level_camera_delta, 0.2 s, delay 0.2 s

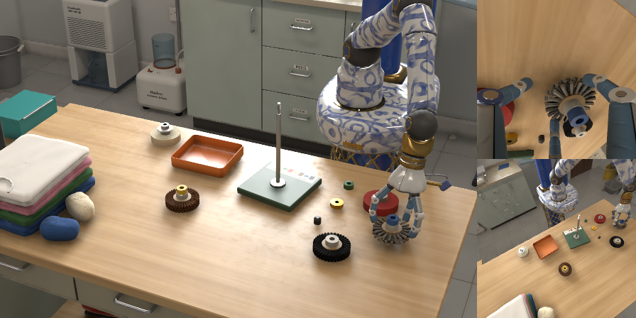R 373 1063 1452, -17 96 -21, -58 -27 -77, 93, tips 0 -50 147, 50 25 147, -51 25 147. Base. Camera 1105, -1 52 86, 100 2 0

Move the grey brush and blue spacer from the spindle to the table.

R500506500499500500485t500500500i490499500m511498500 B500500500
